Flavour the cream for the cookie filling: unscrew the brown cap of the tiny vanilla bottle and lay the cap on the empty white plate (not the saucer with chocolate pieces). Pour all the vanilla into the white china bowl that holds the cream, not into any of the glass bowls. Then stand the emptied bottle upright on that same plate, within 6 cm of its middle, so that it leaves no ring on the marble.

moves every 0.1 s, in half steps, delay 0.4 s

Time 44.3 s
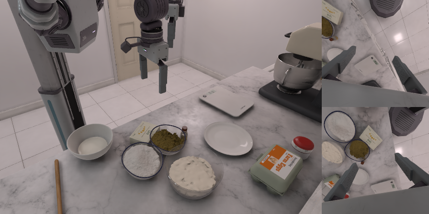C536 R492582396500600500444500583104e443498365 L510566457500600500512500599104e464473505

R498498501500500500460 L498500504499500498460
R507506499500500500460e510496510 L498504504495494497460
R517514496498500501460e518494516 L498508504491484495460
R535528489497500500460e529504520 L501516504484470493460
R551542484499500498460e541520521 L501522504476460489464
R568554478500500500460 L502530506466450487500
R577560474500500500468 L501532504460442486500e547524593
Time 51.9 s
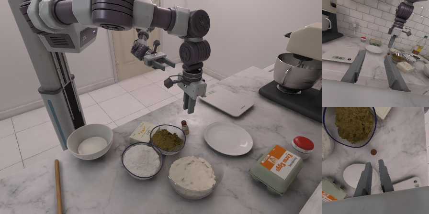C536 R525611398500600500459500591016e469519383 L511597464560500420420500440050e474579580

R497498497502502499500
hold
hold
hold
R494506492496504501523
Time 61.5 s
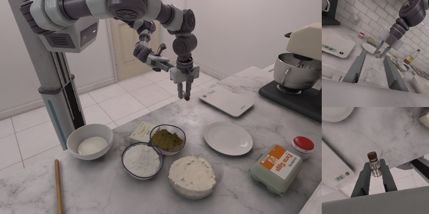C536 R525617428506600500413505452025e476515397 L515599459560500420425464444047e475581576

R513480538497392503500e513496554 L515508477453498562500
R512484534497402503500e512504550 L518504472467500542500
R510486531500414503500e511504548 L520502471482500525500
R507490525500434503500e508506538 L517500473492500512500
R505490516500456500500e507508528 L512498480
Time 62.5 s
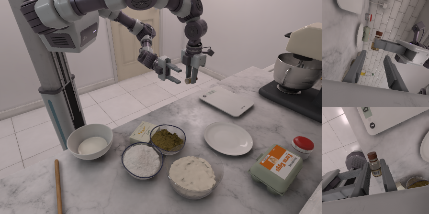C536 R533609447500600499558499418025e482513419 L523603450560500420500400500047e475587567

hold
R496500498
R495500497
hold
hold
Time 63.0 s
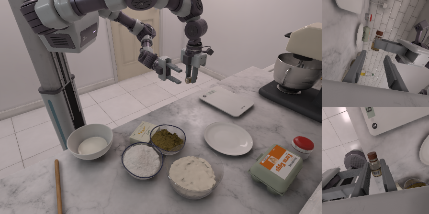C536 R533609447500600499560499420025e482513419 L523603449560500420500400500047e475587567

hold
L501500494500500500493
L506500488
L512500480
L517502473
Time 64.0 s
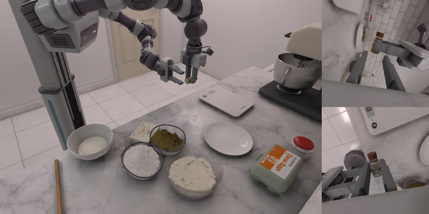C536 R533609447500600499560499420025e482513419 L526603446560500420500400500040e477587563

L507498489500500500480
L501498494
hold
hold
L497498500
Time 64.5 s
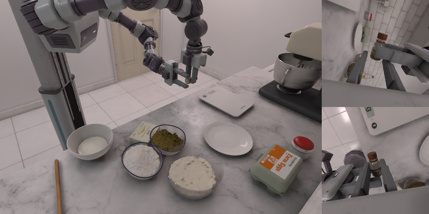C536 R533609446500600500560499420025e482513419 L531604439560500420500400500040e479588556

hold
R497498500500500500519
hold
hold
hold
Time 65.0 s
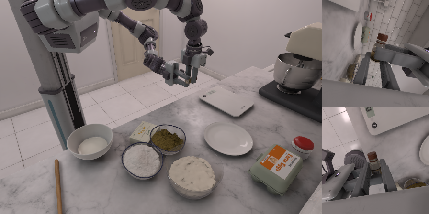C536 R533609447500600500560500420025e482513419 L531604438560500420500400500026e479587555

hold
hold
hold
R497488500
R497474500
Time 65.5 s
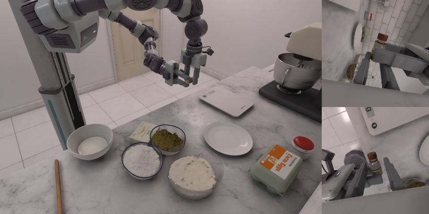C536 R533609447500600499560500420044e482513419 L531604438560500420500400500025e479587555

R497456500
R496440498
R494432499500510500500
R494436499500524500500 L497498500503500497500
R494450499500546500500 L497498500510500490500e509488495
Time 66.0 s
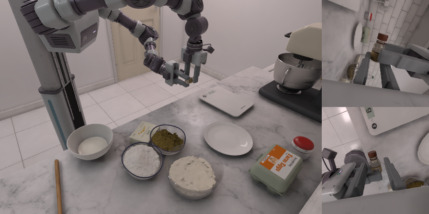C536 R533605447500600500560500420044e481512419 L532604438560500420500400500025e479587555

R495466497500564500500 L497498500518500478500
R493482495500582500500e501502502 L499498498530500460500
R493492495500594500500e501504502 L499498498541500443500
R492496496500598500500e501502502 L497496500551500430500
R489498496500600500500e500500500 L497496500558500422500
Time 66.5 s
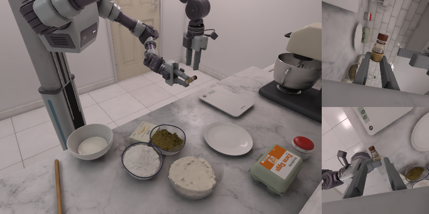C536 R532590446500600500539499408044e478503419 L531604438560500420495400496025e480587555

R491496495500602500500e500500500 L497494500562500418500
R492496496500602500500e500504500 L497496500562500418500
R493496498502600499500e500502500 L496496498556500426500
R492498496500600500500e500502500 L496496498548500435500
R492496496501602502500e500502500 L497496500538500451500
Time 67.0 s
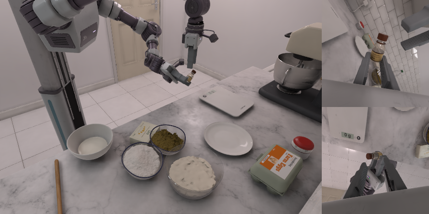C536 R531589445500600499455499411044e478503418 L531603438560500420443430457025e484581553

R490498498501602502500e500502500 L498496501525500467500
R490498498500600500500e500502500 L497500500512500483500
R492496496500602500500e500500500 L497498500
R492496496500600500500e500502500
R492496496500600500500e501502502
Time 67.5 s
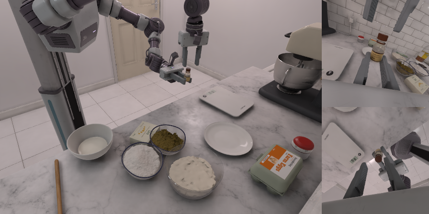C536 R530588444500600500402500482044e477502416 L531603438560500420420495440025e488575550

R492496496500600500500e500498503
R493496498500600500500e501502502
R493498498500600500500e500502500
R492498496500600500500
R492496496500590500500e502506499
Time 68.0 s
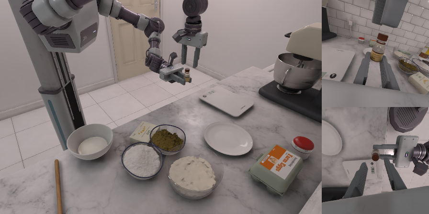C536 R529587443500600500426500568044e477501414 L531603438560500420420500440025e488574550

R493496498500578500500e500502500
R493498498500558500500
R494498499500540500500
R496498498500520500500
R497498500
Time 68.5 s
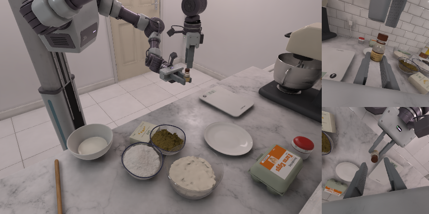C536 R528587443500600500504500600044e476501413 L531603438560500420420500440025e488574550

hold
hold
hold
hold
hold
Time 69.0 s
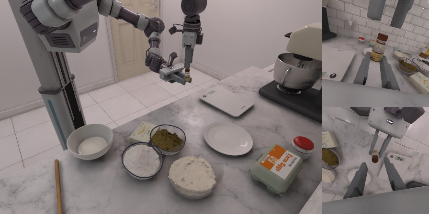C536 R528587442500600500529500596044e476501412 L531603438560500420420500440025e488574550

R496498501
hold
hold
hold
R497504500502502499492
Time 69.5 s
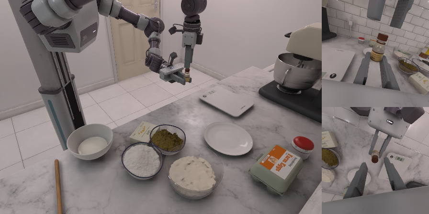C536 R528587442500600500528501596044e476501412 L531603438560500420420500440025e488574550

R497510500502504499500
R496516498500506500500
R496520501500508500500
R496524501500510500500
R497526500500508500500
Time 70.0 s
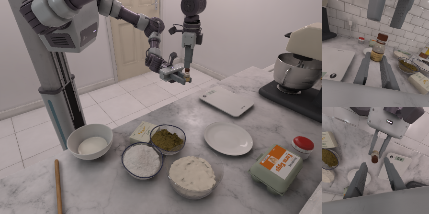C536 R528587443500600500529500596042e476502411 L531603438560500420420500440025e488574550

R497518500500506500500
R497512500500504500500
hold
R497500500500502500500
R497498500500502500476
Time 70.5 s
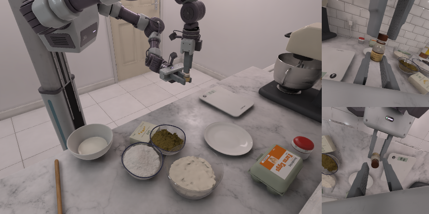C536 R527594442500600500536500593036e478506410 L531603438560500420420500440025e488574550

hold
hold
hold
R496498501
R496498501
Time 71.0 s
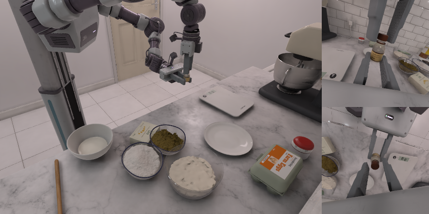C536 R528595442500600500538500593033e478507410 L531603438560500420420500440025e488574550

hold
R496498501500500500493
R496498501500496500504
R497498500500478500500 L497498500500504500500
R497498500500456500500e498490510 L496500498501508502500
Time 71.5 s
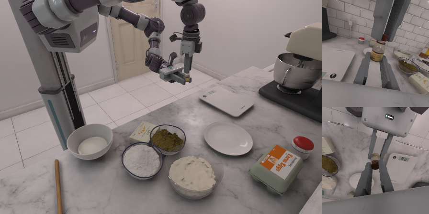C536 R527595442500600500538500593018e478507410 L531603438560500420420500440025e488574550

R496498501500424500500 L496498498500514500500
R496498501500398500500 L493498498500518500500
R496496501500388500500e495480517 L494498499500520500500
R496496501500388500500 L494498499500520500500
R496496501500386500500 L494498499500518500500
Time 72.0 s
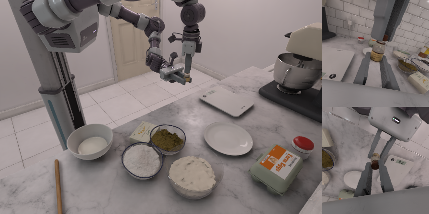C536 R528595442500600500518500598018e478506410 L531603437558500419419500442025e488574550

R494498499498388501500e503502510 L493498498500516500500
R496498498498388501500 L493498498499516498500
R496498498500388500500e505508506 L494500499500518497500
R497496500500388500500e505508506 L494498499500518497500
R496498498498388501500e505508509 L494498499502518499500
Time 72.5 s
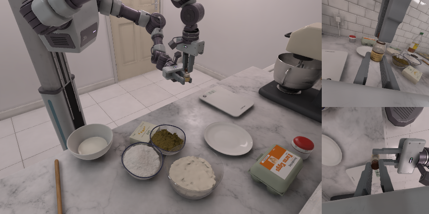C536 R527594442500600500426500567018e476500413 L530603437543500410410500457025e490569553

R496498498498388501500e504504512 L493498498500518500500
R496498498498388501500e504504512 L493498501499518498500
R496498498497388500500e504504512 L493498501500518497500
R496498498497390500500e506506511 L493498501500516497500
R496496498498388501500e506506511 L492498499502516499500
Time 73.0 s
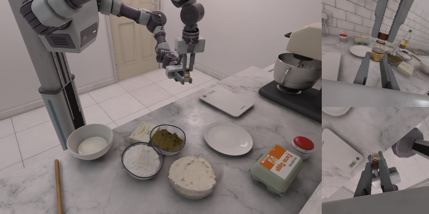C536 R527594442501600501404501472018e476500412 L529603437528500404404499472025e491566553

R497498497498388501500 L492498499502518499500
R499498498497388500500e503502513 L494500499502518499500
R497498500497388500500e505508509 L493498501500518497500
R497498500499388498500 L493500501500518497500
R499498498499390498500e502504506 L492498499502518499500
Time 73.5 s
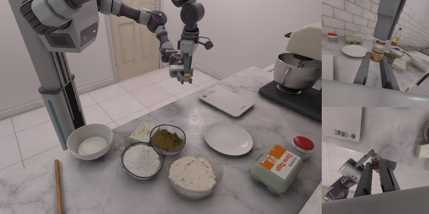C536 R527594442500600501474501403018e476500412 L528603437513500401401499487025e492565551

R496496498498390501500e506512508 L492498499502516499500
R497496500500386500500 L493498501500518500500
R498498501499388498500e503502510 L493498501500518500500
R497496500499388498500e504506507 L493498501502518499500
R497498500500388500500 L493498501500516500500
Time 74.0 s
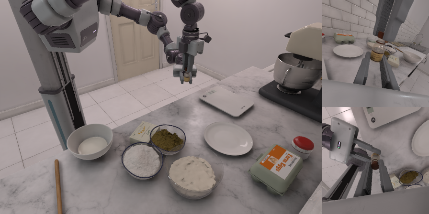C536 R527594442500600500568500427018e476500413 L527603437496500400400500504025e492566547

R497498500500392500500 L492498499500516500500
R497498500500410500500 L493498501500514500500
R497494500502436499500 L494496502500510500500
R496492501502464499500 L496498501
R497490500
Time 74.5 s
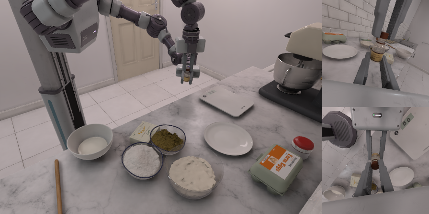C536 R527594442500600500598500521018e475499413 L526603437480500402402500520025e492569542

hold
hold
hold
R496494501
R497490500500504500500
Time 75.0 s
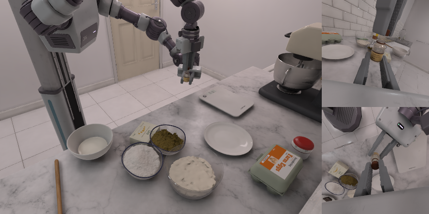C536 R527592442500600500582500558018e474496415 L526603437474500403403500526025e491571538

R501486492499516498500
R506486482499530496500 L497496500
R516488469501552494500e508520481 L498496494500494500500
R524496457501570494500e513538471 L500496487500484500500
R531512443501586492500e516550469 L505498478500472500500
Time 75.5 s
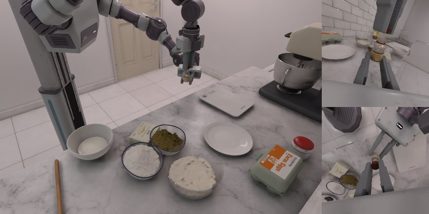C536 R528591442500600500583500555018e474495415 L526603437474500403403500526025e491571538

R535528435502594490500e513552469 L507498471500460500500
R536542430504598489500 L509496467500450500500
R538550430506598488500 L511496466500444500500e504490507
R538554430507600486500 L512498467502442499500
R538556430509598485500 L512498467502442499500
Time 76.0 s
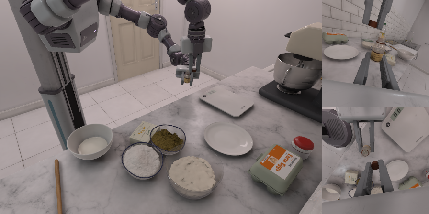C536 R534591431506600499600494499018e475500409 L527603433489500401401500511025e492569541

R538558430511598486500 L513498469500442500500
R538560430511598486500 L513498471500442500500
R537558434514594486500 L511498476500446500500
R535556438514590486500 L508498481500452500500
R530554445513574487500 L504498489497464500500
